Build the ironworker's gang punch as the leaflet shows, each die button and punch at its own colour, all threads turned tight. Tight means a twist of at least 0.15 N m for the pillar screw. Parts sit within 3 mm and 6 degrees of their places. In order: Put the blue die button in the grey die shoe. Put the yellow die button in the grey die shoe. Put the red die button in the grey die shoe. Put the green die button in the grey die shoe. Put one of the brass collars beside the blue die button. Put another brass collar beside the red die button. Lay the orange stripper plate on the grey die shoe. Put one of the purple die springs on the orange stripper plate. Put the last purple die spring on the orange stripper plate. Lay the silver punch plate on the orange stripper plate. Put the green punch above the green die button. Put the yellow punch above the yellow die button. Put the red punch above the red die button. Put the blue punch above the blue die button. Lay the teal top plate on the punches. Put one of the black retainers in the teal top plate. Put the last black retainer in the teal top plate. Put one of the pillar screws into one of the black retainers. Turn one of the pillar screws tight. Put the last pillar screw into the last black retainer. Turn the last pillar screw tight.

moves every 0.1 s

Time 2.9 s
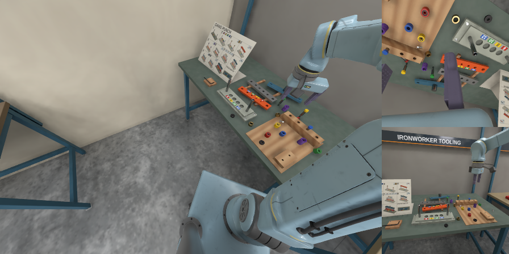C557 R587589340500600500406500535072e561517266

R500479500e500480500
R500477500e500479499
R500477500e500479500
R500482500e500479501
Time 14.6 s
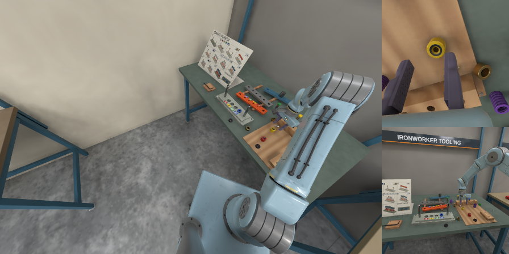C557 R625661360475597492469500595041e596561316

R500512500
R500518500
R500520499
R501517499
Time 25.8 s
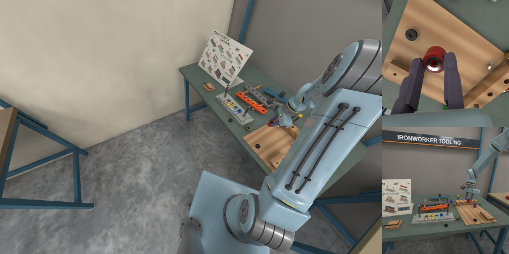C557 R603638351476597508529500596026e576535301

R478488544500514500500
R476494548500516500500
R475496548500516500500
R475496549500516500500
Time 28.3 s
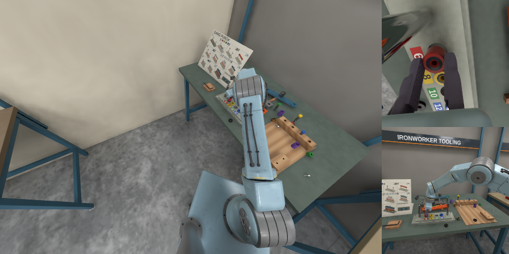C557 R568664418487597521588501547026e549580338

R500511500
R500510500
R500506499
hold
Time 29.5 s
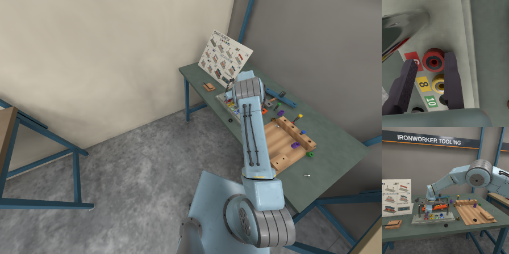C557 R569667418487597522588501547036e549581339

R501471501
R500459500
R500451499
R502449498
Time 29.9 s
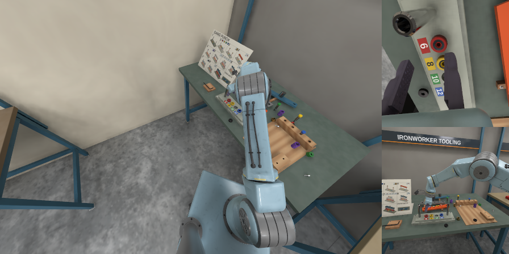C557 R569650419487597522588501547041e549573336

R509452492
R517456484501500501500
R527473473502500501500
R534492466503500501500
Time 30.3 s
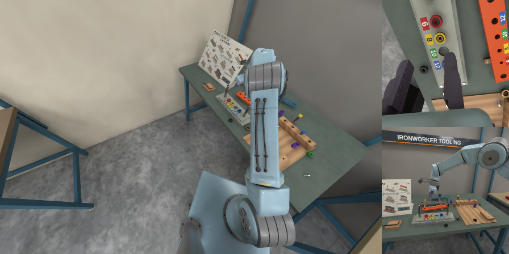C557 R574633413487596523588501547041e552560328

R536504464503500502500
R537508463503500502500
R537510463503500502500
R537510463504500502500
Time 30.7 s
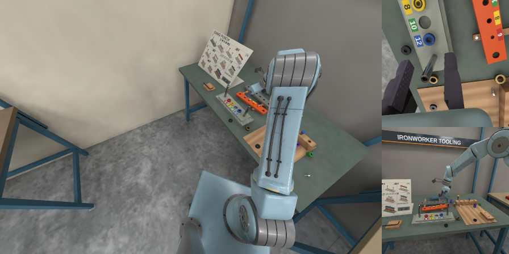C557 R592635395484594529588501547041e561550320

R537510463504500502500
R537510463503500502500
R537510463503500501500
R537510464503500501500
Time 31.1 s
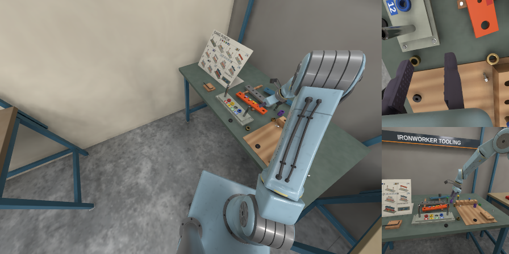C557 R609640379481592534588500548041e574545313

R537510463503500502500
R536510464503500502500
R536510464503500502500
R536510463503500502500
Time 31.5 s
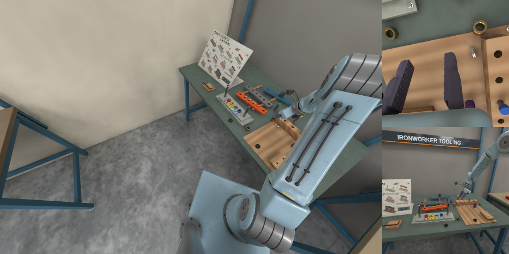C557 R625644363479590539588500548041e588544305

R538511463503500502500
R536510464503500502500
R537510463503500502500
R536510464504500502500
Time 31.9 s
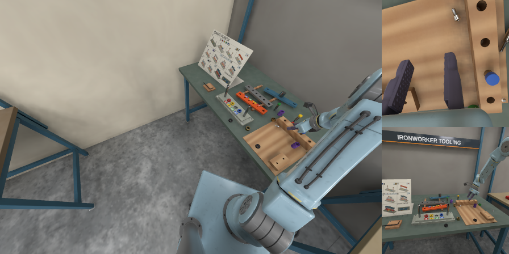C557 R642648347476587543588500548041e602547298

R536510464504500502500
R537510463503500501500
R537510464503500501500
R537511464503500502500
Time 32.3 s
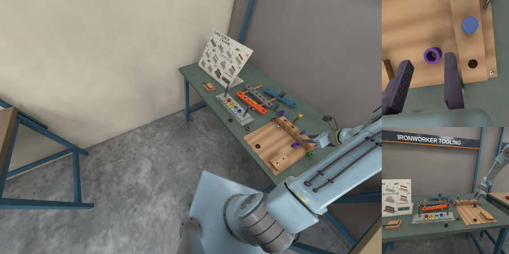C557 R658653331474584548588500548041e617552289

R533513466503500502500
R528514471503500501500
R517515483
R507515493
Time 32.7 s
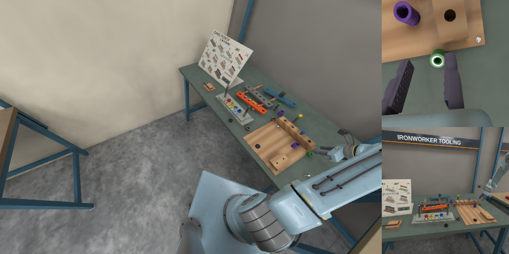C557 R670659319472582551588500548041e627560282

R501509499500500500500
hold
hold
R500500501
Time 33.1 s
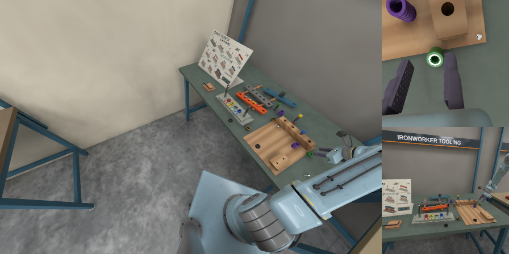C557 R670661318472581551588500548041e628562281

R500501501
R498506499499501500500
R497513497
R497518497499501500500
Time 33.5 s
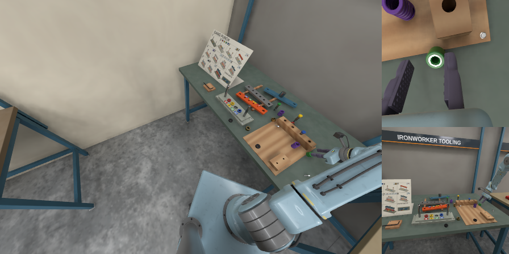C557 R670665318473582550588500547041e629563282

R498520498
R498517499500501499500
R498513499
R499506500500500500500
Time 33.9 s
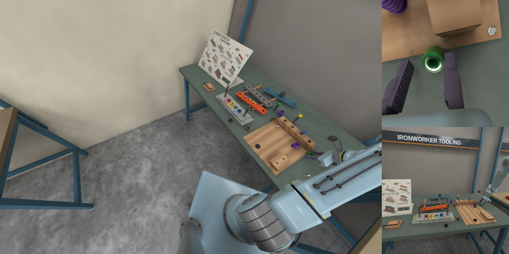C557 R669671317474582551589500546041e631566283

hold
R500500500
R499500500500500500460
R500500500
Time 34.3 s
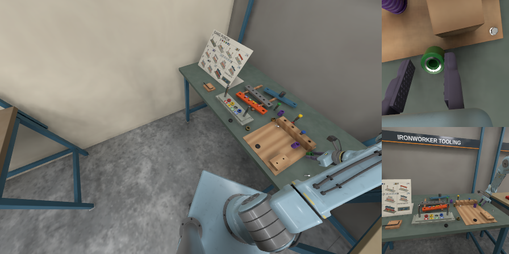C557 R669672317474582551589500546036e631567283

hold
hold
hold
hold
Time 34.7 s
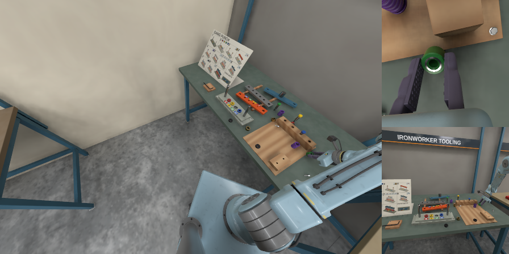C557 R669672317474582551589500546027e631567283

hold
hold
R500494500
R500486500
R500472500
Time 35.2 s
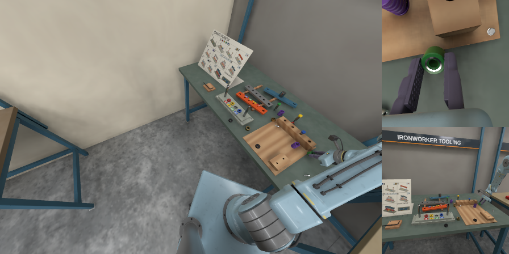C557 R669670317474582551589500546027e630565282

R500460500
R500451500
R499448500
R495449505
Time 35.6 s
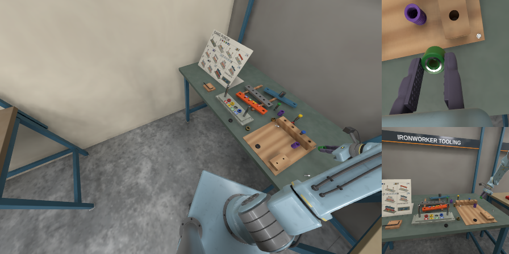C557 R669649317474582550589500546027e622553280

R488452511499499500500
R478462520498497499500
R469474529497496498500
R464487535496496498500
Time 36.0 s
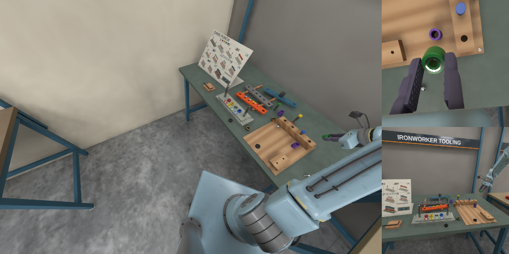C557 R660632326474584547587500549027e609542282

R461495537496496498500
R461500536497495498500
R461500537497495498500
R461500537496496498500
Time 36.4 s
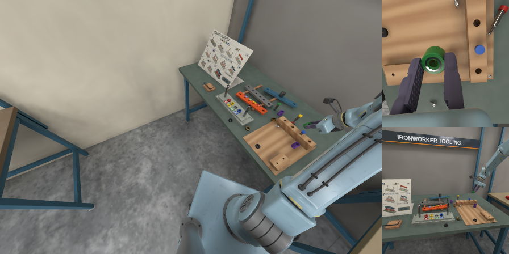C557 R642631342473587541583500555027e598538290

R461500537496496498500
R461500536497495498500
R461500536497495498500
R461500537497496498500
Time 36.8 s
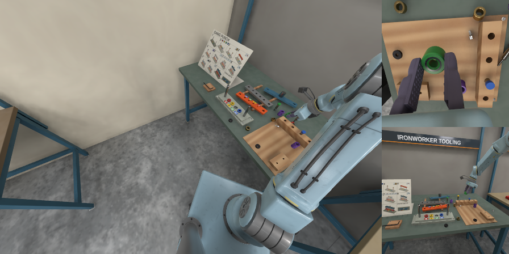C557 R627631356474590535580500560027e587538298

R461501537497496497500
R461500537497495497500
R461500536497495498500
R461500537497496498500
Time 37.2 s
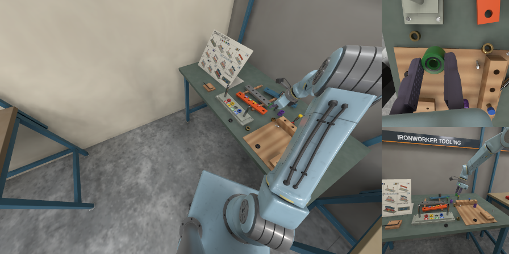C557 R610631372475593528576500565027e577540307

R461500537497496497500
R461500537497495497500
R461501536497495497500
R463506535497496497500
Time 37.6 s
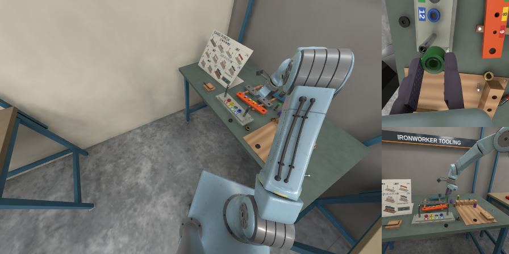C557 R590632390478595521570501571027e566546316

R465514533497496498500
R471529528498497498500
R481541519499498498500
R489547510
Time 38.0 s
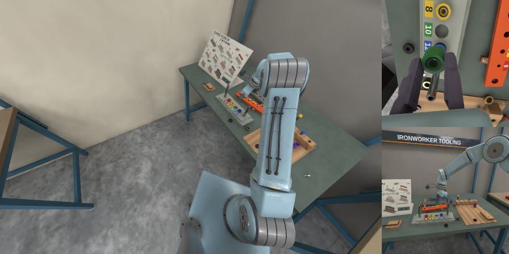C557 R578644402480597516567501574027e559558326

R497544503
R501533499
R501520499
R500509500
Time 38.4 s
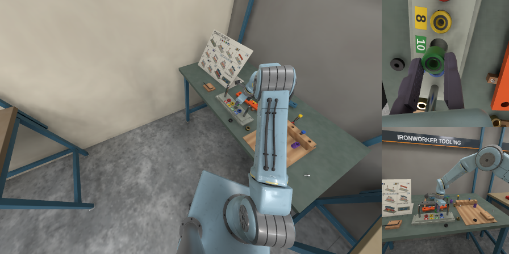C557 R577658403480597517567501574027e560565331

hold
hold
hold
hold
R500507500
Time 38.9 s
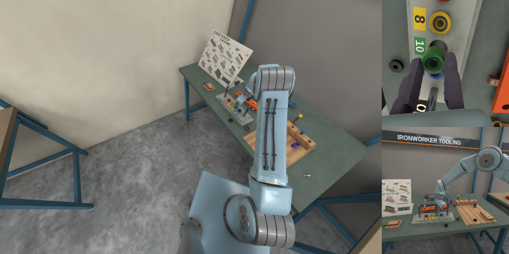C557 R577659403480597517567501574027e560565331

R501514500
R501516500
R500513499500500499500
R500512499
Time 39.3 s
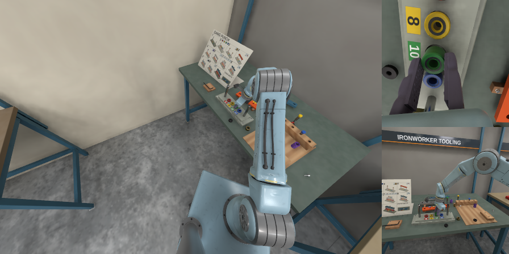C557 R577665403481597517567500574027e561569333

R500510500
R501508500
hold
hold
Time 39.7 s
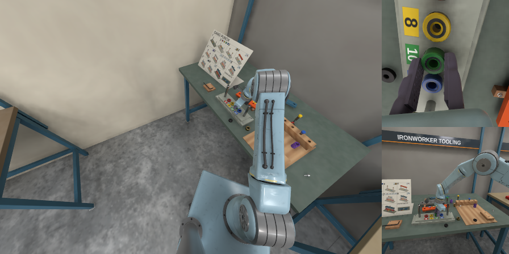C557 R577667403481597517567500574027e561570334

hold
R500505500500498500500
R500505500500495500500
R499505500500491499500
R498505501500487499500
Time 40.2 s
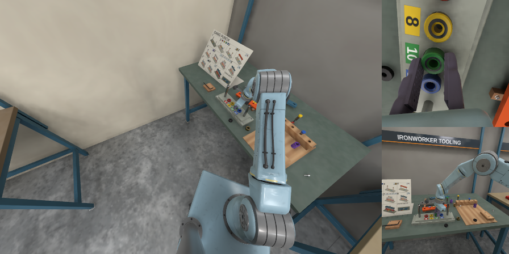C557 R577667403480597516562500579027e562570334

R498505501500484500500
R498504501500483500500
R498504500500484499500
R498502501500485499500
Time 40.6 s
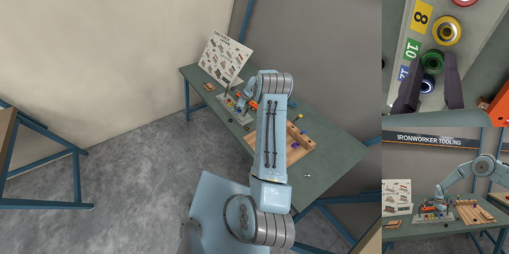C557 R576668403477597511544500590027e565573334

R499501501500489500500
R500501500500494500500
R500501500500497500500
hold
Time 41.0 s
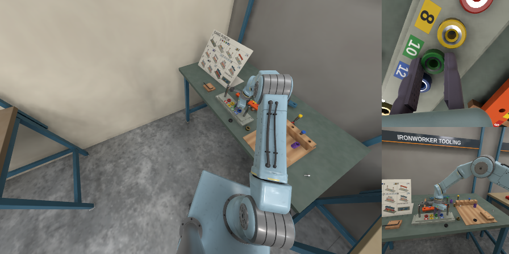C557 R576668403476597508531500595027e566574335

hold
R500502500500500500510
R500502500500500500509
hold
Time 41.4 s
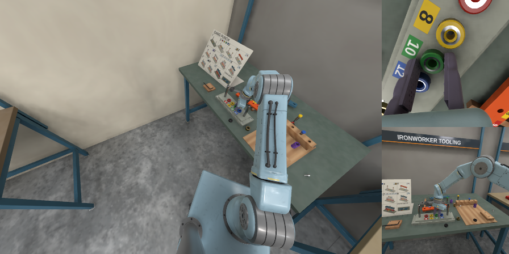C557 R576668404476597508531500595032e566574335

hold
R499501499
R500496500
R500488501500500500506
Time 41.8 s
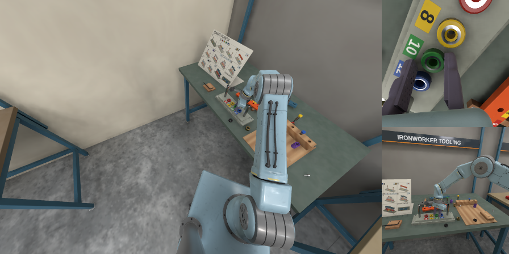C557 R576667403476597507531500595036e566574335

R500475501
R500463500
R501455499
R502452496500501501500
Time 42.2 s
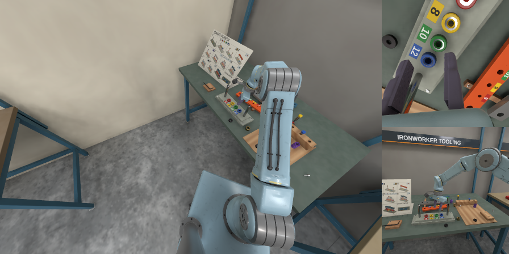C557 R576650403476597508531500595041e565566331

R505457486501503504500
R510464474503505507500
R514478464504506510500
R516491458504507512500
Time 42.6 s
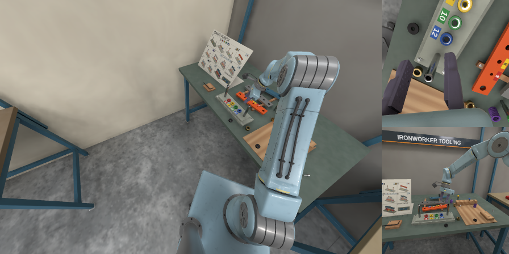C557 R581637391465593515538500592041e569551320

R518499456505508512500
R518502456506508511500
R517510457506507511500
R515520463505506510500
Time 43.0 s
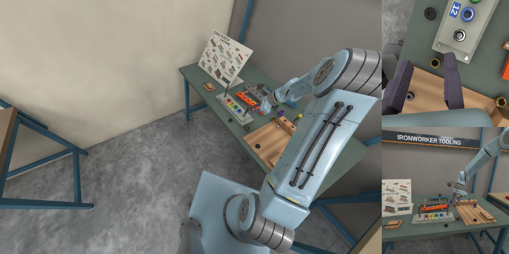C557 R588640372453584527549499587041e581542307

R511533472503505508500
R507541482502503505500
R504544492
R502540497
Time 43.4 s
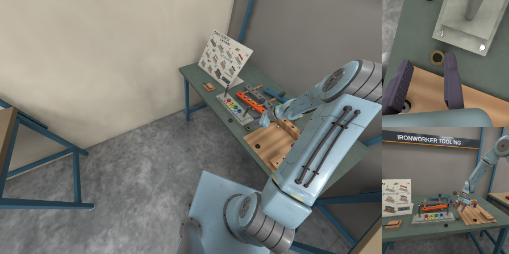C557 R591658365449580531552500585041e592549308

R499529499
R500518500
R501508500500501500500
hold
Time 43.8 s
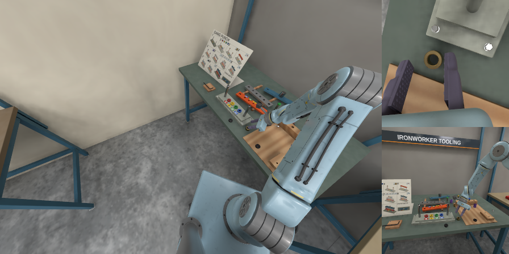C557 R591665365449580532553500585041e596555311

hold
hold
R498506498
R497512496
R498518496
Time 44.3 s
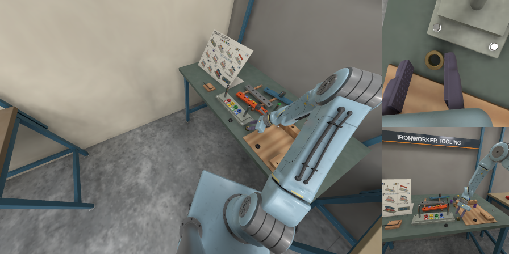C557 R591666364449580532553500585041e597556312

R498520497
R498518498
R499512498
R500506498
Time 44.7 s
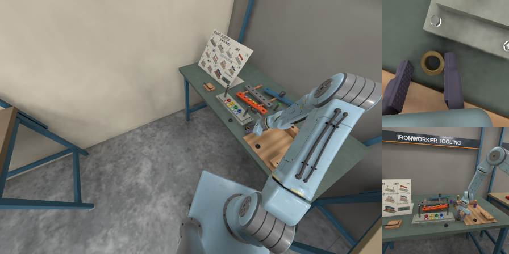C557 R590675363449580532553500585041e600561314

hold
R500500500
R500500500500500500460
hold
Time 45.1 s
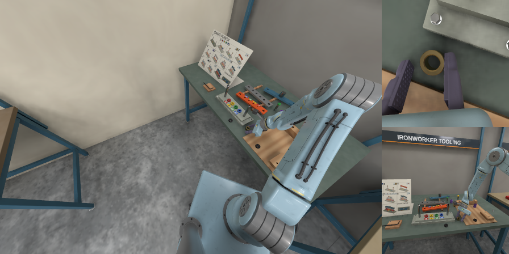C557 R590675363449580532553500585038e600561314

hold
hold
hold
hold
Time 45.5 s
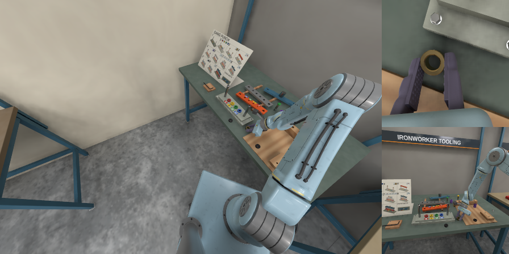C557 R590675363449580532553500585026e600561314

hold
hold
R500495500
R500489500
R500478500
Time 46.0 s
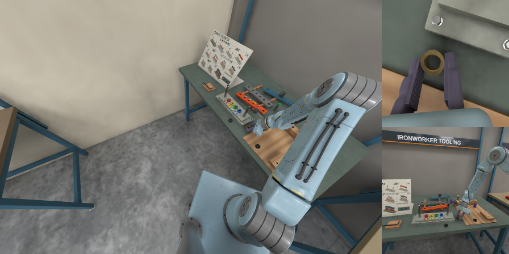C557 R590673363449580532553500585026e599559313

R500469500
R500459501
R499454503
R498454511
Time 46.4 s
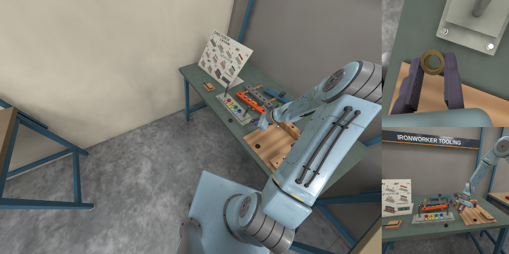C557 R590658363449580532553500585026e592548307

R497457520
R496463529
R495470535
R495477536
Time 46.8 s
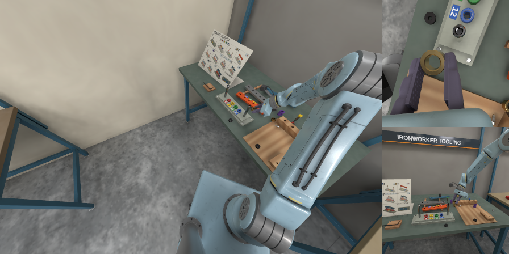C557 R588639375449580531553500585026e585543307

R495485532
R497497520
R499507508
R500507502
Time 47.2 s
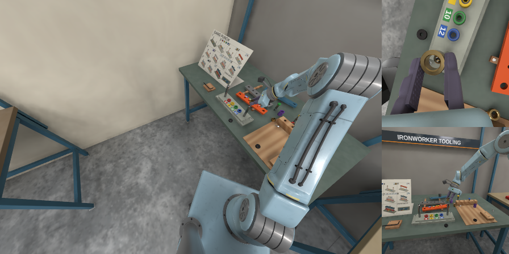C557 R587636384449580531553500585026e583546311

hold
hold
R500506499
R500511498500500501500
